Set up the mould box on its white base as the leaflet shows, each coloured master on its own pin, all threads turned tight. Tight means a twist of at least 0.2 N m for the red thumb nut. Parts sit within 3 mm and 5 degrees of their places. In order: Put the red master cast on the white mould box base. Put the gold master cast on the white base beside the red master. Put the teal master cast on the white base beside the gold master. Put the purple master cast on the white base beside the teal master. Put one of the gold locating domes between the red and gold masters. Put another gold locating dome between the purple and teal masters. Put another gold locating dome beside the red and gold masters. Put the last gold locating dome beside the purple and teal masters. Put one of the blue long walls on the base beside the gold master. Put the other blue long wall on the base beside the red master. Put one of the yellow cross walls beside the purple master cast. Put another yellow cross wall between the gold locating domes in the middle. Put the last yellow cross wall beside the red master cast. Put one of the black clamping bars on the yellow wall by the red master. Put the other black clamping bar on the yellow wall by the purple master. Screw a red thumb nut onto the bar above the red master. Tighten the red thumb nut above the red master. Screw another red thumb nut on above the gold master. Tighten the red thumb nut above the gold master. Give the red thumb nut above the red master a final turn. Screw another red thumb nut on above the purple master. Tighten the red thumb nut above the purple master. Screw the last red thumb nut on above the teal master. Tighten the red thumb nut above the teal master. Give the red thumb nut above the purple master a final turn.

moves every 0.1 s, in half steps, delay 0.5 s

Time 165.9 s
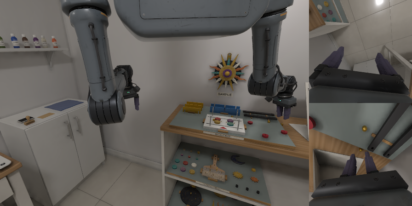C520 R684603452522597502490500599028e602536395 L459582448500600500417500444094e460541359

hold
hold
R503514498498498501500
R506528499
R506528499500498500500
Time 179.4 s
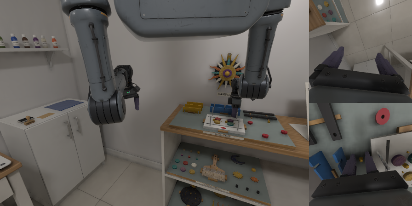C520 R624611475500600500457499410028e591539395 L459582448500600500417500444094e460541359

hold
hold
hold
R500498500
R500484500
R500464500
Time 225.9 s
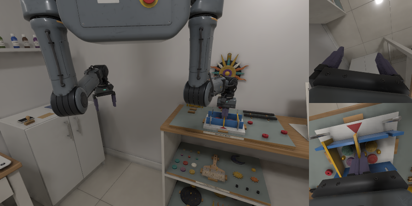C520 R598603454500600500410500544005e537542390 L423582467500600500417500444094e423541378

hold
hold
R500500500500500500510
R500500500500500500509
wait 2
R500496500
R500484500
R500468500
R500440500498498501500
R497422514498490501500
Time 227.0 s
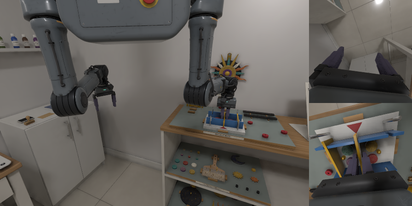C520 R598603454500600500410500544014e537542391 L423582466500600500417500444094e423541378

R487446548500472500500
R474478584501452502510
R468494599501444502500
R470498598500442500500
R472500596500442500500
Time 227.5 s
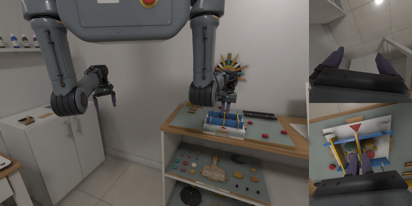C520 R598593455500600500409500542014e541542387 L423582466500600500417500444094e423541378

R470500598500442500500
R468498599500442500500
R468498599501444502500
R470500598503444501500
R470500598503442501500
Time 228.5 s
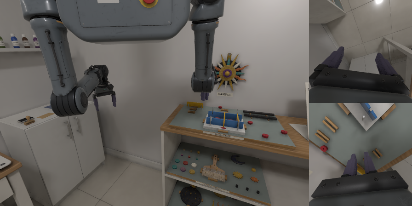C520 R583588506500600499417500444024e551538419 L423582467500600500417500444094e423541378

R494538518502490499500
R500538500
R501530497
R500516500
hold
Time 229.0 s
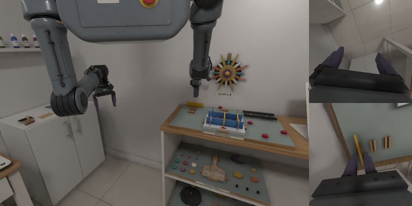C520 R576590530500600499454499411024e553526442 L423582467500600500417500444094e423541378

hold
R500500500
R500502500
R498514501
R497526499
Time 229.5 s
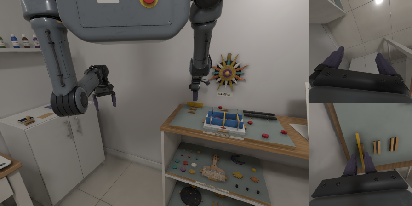C520 R575598531500600500456500410024e554524445 L423582467500600500417500444094e423541378

R498530501
R500530500
R500526500
R502522499501500502476
R500512500
R500502500500500500500
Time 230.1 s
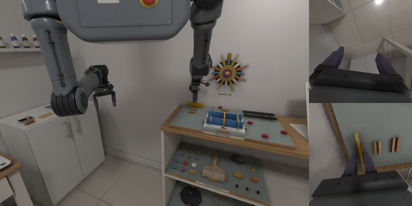C520 R575601531500600500456500410024e554523446 L423582467500600500417500444094e423541378

R500500500
hold
hold
R500496500
R500482500
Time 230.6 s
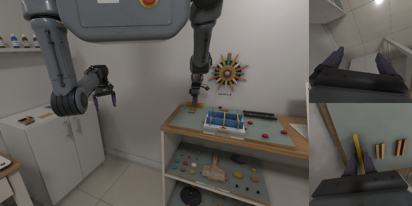C520 R575607531499600500456500410024e555521448 L423582466500600500417500444094e423541378

R498464497500504500500
R489440481500524500500
R477428458500544500500
R461442432498554501500
R454464416498558501500
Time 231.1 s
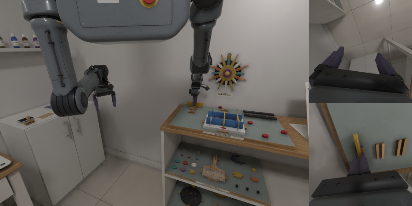C520 R575607531500600500456500410005e555521448 L423582466500600500417500444094e423541378

R451484408497556499500
R455496403497556499500
R469502399498558501500
R489504397498560501500e507520407
R512504397498562501500e516512411
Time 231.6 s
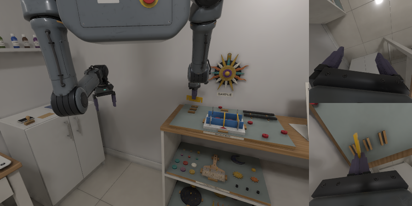C520 R570592522500600501433500426005e549532434 L423582467500600500417500444094e423541378

R532504401500560500500
R551504411498556501500
R564506417498554501500
R567504422499552498500
R564504428499546498500
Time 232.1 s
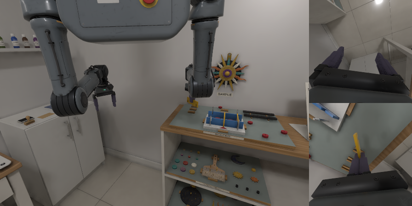C520 R561590495500600500404500473005e546541407 L423582466500600500417500444094e423541378

R550504447497534499500
R530502468498522501500
R513500487500510500500
R504500495
hold
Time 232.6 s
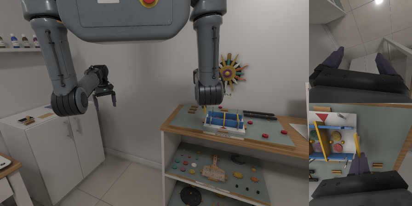C520 R575591470499600500404499527005e546541388 L423582467500600500417500444094e423541378

R500500500
R498502501
R498506501499500498500
R500508500501500497500
R501510502
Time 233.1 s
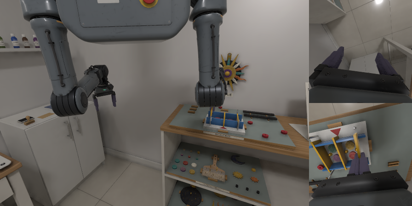C520 R582591462499600500410499544005e545541384 L423582466500600500417500444094e423541378

R500512500
R500510500
R500510500
R500512500
R500512500
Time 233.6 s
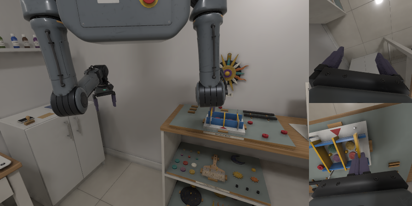C520 R582592462500600500410501544005e545541383 L423582467500600500417500444094e423541378

R500510500
R500510500
R501510502
R501510502
R500510500
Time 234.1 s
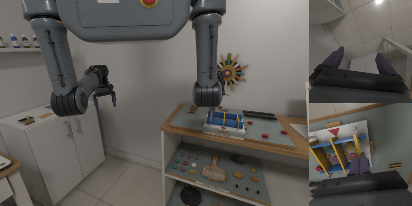C520 R582595462501600500410500544005e543541384 L423582466500600500417500444094e423541378

R500512500
R500512500
R500510500
R500510500
R500510500
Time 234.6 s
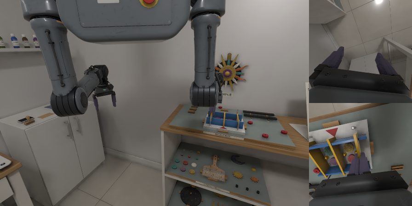C520 R582598462500600500410500544005e541541385 L423582467500600500417500444094e423541378

R500510500
R500510500
R500508500
hold
hold
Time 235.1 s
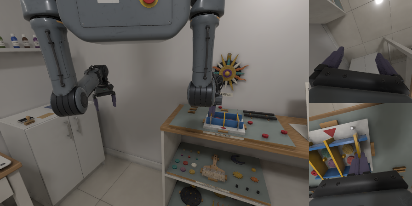C520 R582602462500600500410500544005e539542387 L423582466500600500417500444094e423541378

R500500500
hold
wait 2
R500500500500500500510
R500500500500500500509
hold
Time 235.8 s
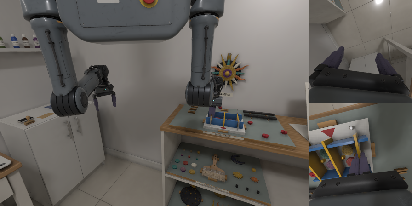C520 R582603462501600500410500544005e538542387 L423582466500600500417500444094e423541378

hold
R500496500
R499480498
R499464498
R500460500
R500464500
R500480500
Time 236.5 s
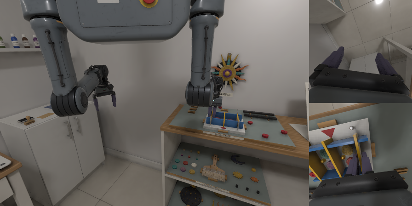C520 R582603462500600500410500544014e538542387 L423582466500600500417500444094e423541378

hold
hold
hold
R500500500 B499499500
B495492500
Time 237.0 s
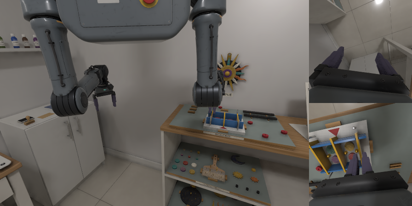C520 R582594462501600500410501544014e544541384 L423582467500600500417500444094e423541378

B488480500
B481468499
B475458499
B472452499
B470450499
B471450499
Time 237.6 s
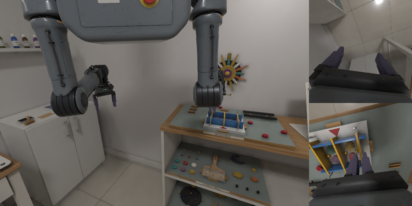C520 R583594462500600500410500544014e545541383 L423582466500600500417500444094e424541377

B473454499
B477462499
B483472499
B490483500
hold
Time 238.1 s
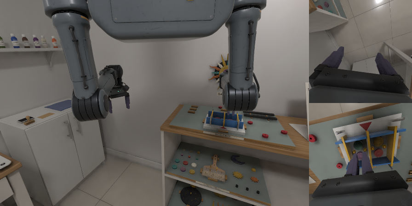C520 R608594449501600500410501544014e569541371 L448582454500600500417500444094e448541365

hold
hold
hold
hold
hold
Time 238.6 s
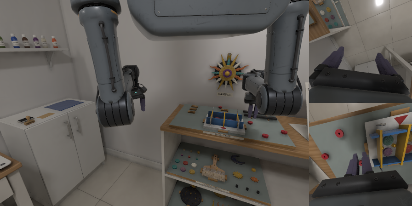C520 R628594438501600500410501544014e588541361 L469582444500600500417500445094e468541355

hold
R511502510500486500522
R524506520500468500500
R544508537500446500500
R558512549500426500500
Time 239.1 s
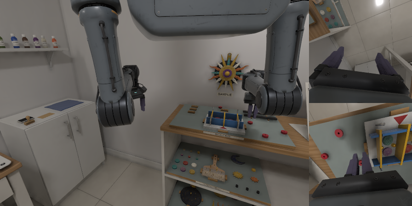C520 R627594439501600500410500544014e588541361 L468582444500600500417500445094e468541355

R568512557500416500500
R571514558500414500500
R571514558500414500500
R569514556502412499500
R569512556502414499500
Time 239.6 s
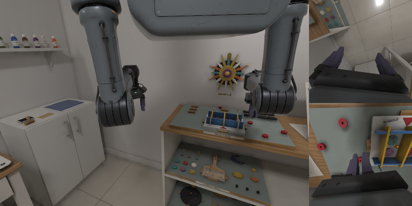C520 R633596443500600500402500521014e588542367 L468582444500600500417500445094e468541355

R565512552500420500500
R550508540502440499500
R532504525502462499500
R513504511500480500500
hold
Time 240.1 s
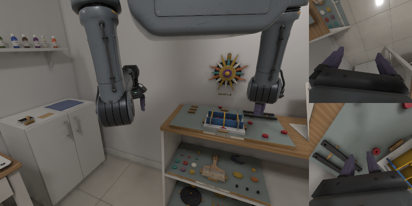C520 R652600459500600500418500442036e597540388 L468582444500600500417500445094e468541355

hold
hold
R500512500
R501524502502500499500
R501528502
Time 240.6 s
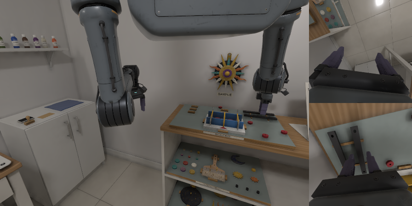C520 R664602468499600500456499410036e608534398 L468582444500600500417500445094e468541355

R500526500
R500522500
R500516500499500498464
R500508500
hold
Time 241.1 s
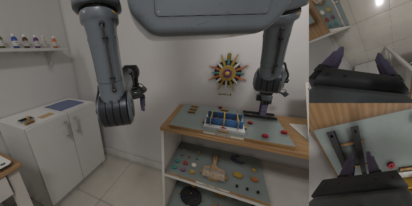C520 R664605468500600500456500410036e609534398 L468582444500600500417500445094e468541355

hold
hold
hold
R500498500
R497486499500504500500
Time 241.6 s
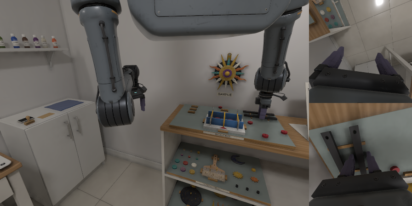C520 R664610468500600500456500410036e610533399 L468582444500600500417500445094e468541355

R493468500500510500500
R483444499500524500500
R467426497500540500500
R445430494500550500500
R425446492501554502500
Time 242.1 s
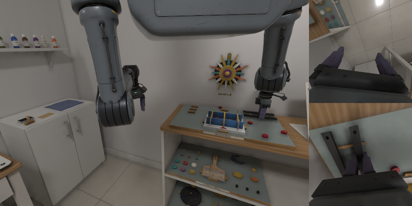C520 R664610468501600500456500410019e610533399 L468582444500600500417500445094e468541355

R412470491499552503500
R404488489498550501500
R399498489498548501500
R399502489501546502500
R402500490501546502500
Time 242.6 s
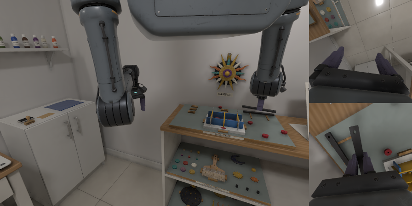C520 R656594468501600501433501426019e602537394 L468582444500600500417500445094e468541355

R402500490498546501500e498504466
R402502490498546501500e507502472
R403502491500546500500
R402500490501546502500
R402500490501546502500
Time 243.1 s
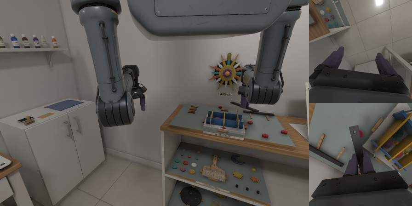C520 R630590465501600501406501466019e592541383 L468582444500600500417500445094e468541355

R405500490500546500500
R414500489498542501500
R435500493499532503500
R458500497501520502500
R480500498
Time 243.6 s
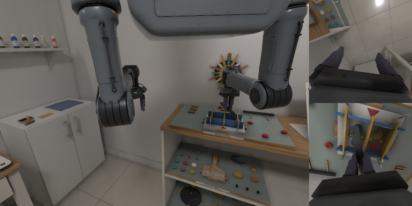C520 R603590462501600500401501510019e593542375 L468582444500600500417500445094e468541355

R496498500500502500500
hold
hold
R500506500
R499514498498500501500
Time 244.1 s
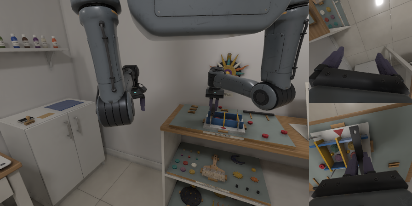C520 R582591460500600500410500543019e595541375 L468582444500600500417500445094e468541355

R499518498
R500522500
R500526500
R500526500
R500516500
